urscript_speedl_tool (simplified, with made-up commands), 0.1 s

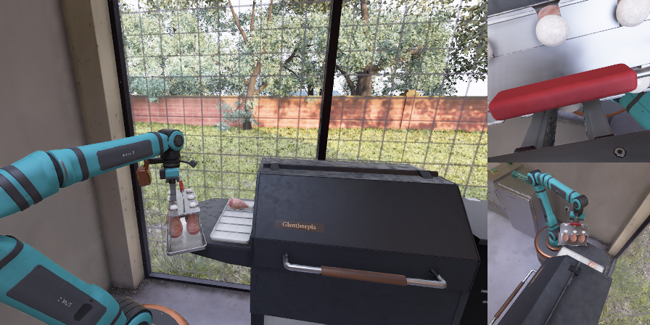R -277 361 806, 0 100 -6, 33 -5 -94, 25. Base. Camera 1380, 0 26 97, 100 -1 0

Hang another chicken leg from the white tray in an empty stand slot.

speedl(in_tool([-0.003, 0.002, 0.007, 0.00, 0.00, 0.00]), a=5)
rq_move(199)
set_base([0.000, 0.000, 0.00])
